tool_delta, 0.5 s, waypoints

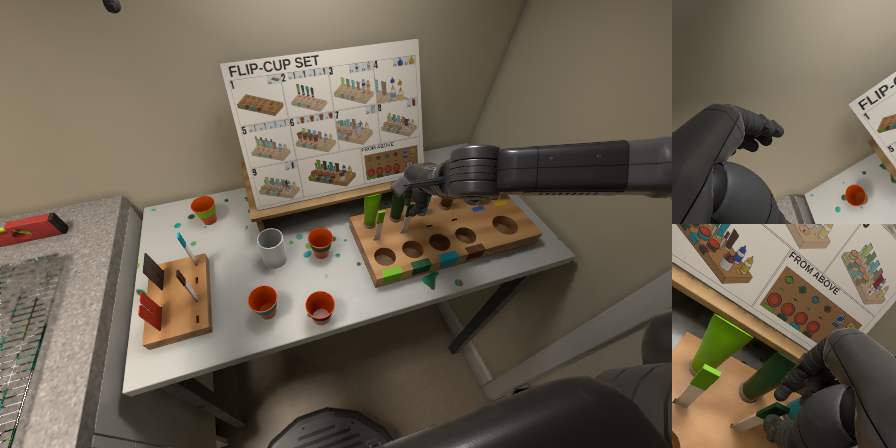R 160 485 451, -2 100 6, -21 -6 98, 6, tips 15 32 124, 16 61 125, 7 44 72, -10 40 64, -22 39 57. L -261 105 456, 0 100 0, 29 0 -96, 96, tips 15 12 123, 21 -106 124, 4 -106 125, -13 -107 122, -28 -104 102. Base. Head -17 50. Camera 618, 0 77 64, 100 0 0

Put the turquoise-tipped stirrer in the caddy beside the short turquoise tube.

R534506431500502480503t500498500i500502500m499500503r500500502l500500502 L500501500 B500500500 E500500
